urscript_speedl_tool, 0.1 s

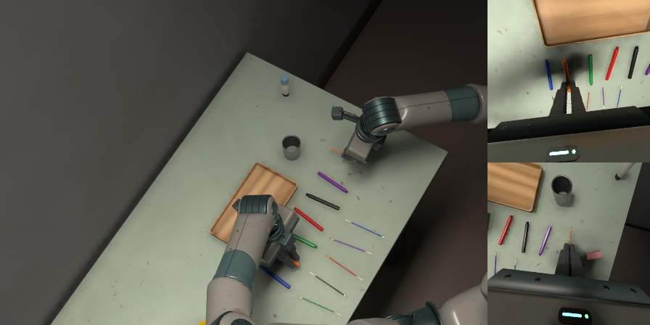R 85 1824 858, -25 96 12, 44 0 90, 3. L -62 1832 592, 23 97 -10, 52 -4 85, 10. Camera 1871, -9 90 42, 100 9 0

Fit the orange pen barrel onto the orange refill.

speedl(in_tool([0.141, -0.072, -0.218, 0.09, 0.66, 0.06]), a=5) # right
rq_move(255) # right
speedl(in_tool([0.004, 0.083, -0.123, -0.56, 0.25, 0.66]), a=5) # left
rq_move(255) # left
